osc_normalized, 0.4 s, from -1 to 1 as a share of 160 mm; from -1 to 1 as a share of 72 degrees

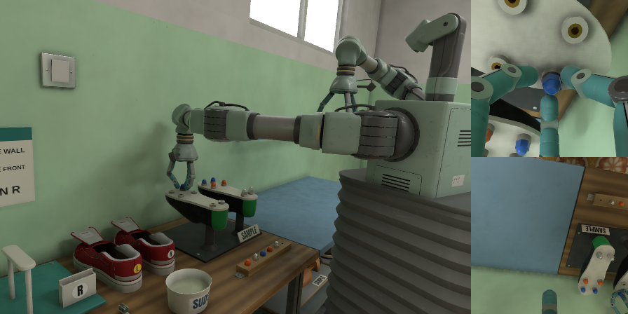R 379 -59 444, 0 0 -100, 0 100 0, 142, tips 0 -82 147, 71 41 147, -71 41 147. L 621 423 181, 0 0 -100, 31 95 0, 25, tips 0 20 147, 18 -11 147, -18 -10 147. Base. Camera -408 834 483, 84 -51 -17, -50 -86 6

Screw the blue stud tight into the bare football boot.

[0.000, 0.000, 0.000, 0.000, 0.000, 0.000, -1.00, 0.000, 0.000, 0.000, 0.000, 0.000, 0.000, 0.000, 0.000, 0.000, -0.001, 0.004, 0.001, 0.004, -0.003, -0.107, 0.80, 0.000, -0.032, 0.000, -0.024, 0.019, 0.000, 0.035, 0.022, 0.004, 0.000, 0.000, 0.000]
